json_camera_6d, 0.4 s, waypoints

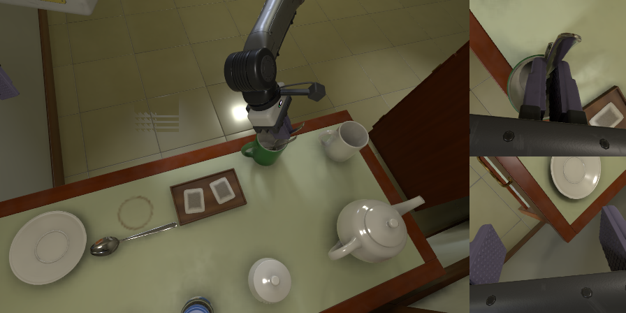R -418 -85 423, 27 78 57, -13 61 -78, 94. L 108 -58 588, 46 56 69, -39 82 -42, 8. Base. Camera 635, 10 -42 -90
{"right": {"position": [-0.418, -0.085, 0.423], "rotation": [0.954, -0.138, -0.265, -0.128, 0.614, -0.779], "gripper": 0.094}, "left": {"position": [0.108, -0.058, 0.588], "rotation": [0.798, 0.075, -0.598, -0.389, 0.822, -0.416], "gripper": 0.008}, "base": [0.000, 0.000, 0.000]}

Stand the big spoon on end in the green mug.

{"right": {"position": [-0.418, -0.085, 0.423], "rotation": [0.954, -0.138, -0.265, -0.128, 0.614, -0.779], "gripper": 0.094}, "left": {"position": [0.108, -0.057, 0.590], "rotation": [0.798, 0.075, -0.598, -0.389, 0.823, -0.415], "gripper": 0.024}, "base": [0.000, 0.000, 0.000]}
